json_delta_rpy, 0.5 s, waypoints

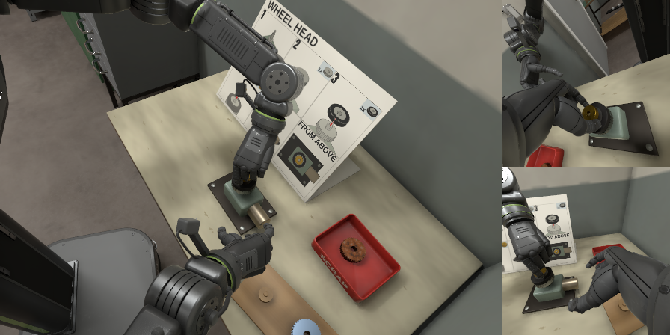R 465 -170 943, 9 70 -71, 99 -13 0, 45, tips 12 -1 105, 13 79 105, 5 36 62, -9 34 55, -18 33 50. L 498 -40 914, 0 0 -100, 65 76 0, 17, tips 17 -19 105, 13 -58 105, 6 -38 53, -8 -35 47, -18 -35 43. Base. Camera 374 -377 1458, 21 53 -82, 96 -25 9

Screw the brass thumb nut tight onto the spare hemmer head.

{"right": {"position": {"x": -0.5, "y": -0.3, "z": 0.3}, "index": {"index_x": -0.5, "index_y": 0.1, "index_z": -0.1}, "middle": {"middle_x": 0.0, "middle_y": 0.0, "middle_z": 0.1}, "ring": {"ring_x": -0.1, "ring_y": -0.2, "ring_z": -1.7}, "little": {"little_x": 0.2, "little_y": 0.0, "little_z": 0.1}}, "left": {"position": {"x": 0.1, "y": 0.0, "z": 0.4}, "rotation": {"roll": 0.4, "pitch": -0.3, "yaw": 50.5}, "grip": 0.26, "thumb": {"thumb_x": -2.5, "thumb_y": 3.1, "thumb_z": 0.1}, "index": {"index_x": 0.0, "index_y": -3.6, "index_z": 0.0}, "middle": {"middle_x": 0.0, "middle_y": 0.5, "middle_z": 0.7}, "ring": {"ring_x": 0.0, "ring_y": 0.5, "ring_z": 0.9}, "little": {"little_x": 0.6, "little_y": 0.9, "little_z": 0.7}}, "base": {"forward": 0.1, "left": 0.3, "turn_left": 0.0}}
